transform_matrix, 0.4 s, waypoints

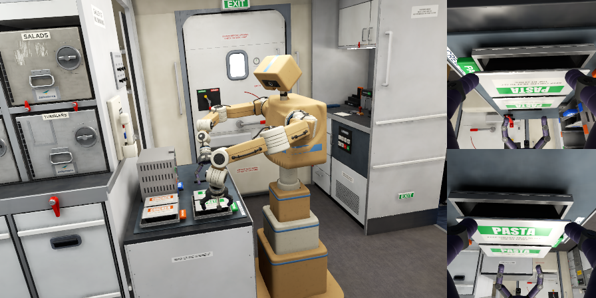R 445 53 91, 1 57 -82, -100 2 0, 91, tips 0 -54 146, 0 53 147. L 446 326 89, 0 -58 -82, 100 -1 0, 90, tips 0 54 146, 0 -53 147. Base. Camera 560 1518 713, -13 -95 -30, -98 16 -8
right matrix: -0.017 -1.000 0.009 0.445 -0.818 0.019 0.574 0.053 -0.575 0.002 -0.818 0.091; gripper: 0.091; thumb: 0.000 -0.054 0.146; index: 0.000 0.053 0.147
left matrix: 0.006 1.000 -0.005 0.446 0.818 -0.008 -0.575 0.326 -0.575 0.000 -0.818 0.089; gripper: 0.090; thumb: 0.000 0.054 0.146; index: 0.000 -0.053 0.147
base: 0.000 0.000 0.000

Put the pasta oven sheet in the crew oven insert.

right matrix: -0.007 -1.000 0.005 0.445 -0.823 0.008 0.568 0.070 -0.568 -0.001 -0.823 0.052; index: 0.000 0.054 0.147
left matrix: 0.006 1.000 -0.005 0.446 0.818 -0.008 -0.575 0.305 -0.576 -0.001 -0.818 0.053; gripper: 0.091; thumb: 0.000 0.053 0.147
